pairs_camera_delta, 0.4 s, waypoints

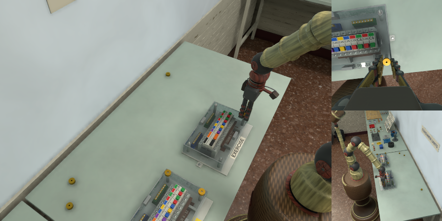R 353 13 1190, 0 67 75, 60 -60 53, 23. Base. Camera 975, 0 -67 -74

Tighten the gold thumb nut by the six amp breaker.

position x=-1 y=-1 z=+0 rotation rx=-0.4 ry=+34.3 rz=+39.0 grip=-3 | base forward=+0 left=+1 turn_left=+0.0
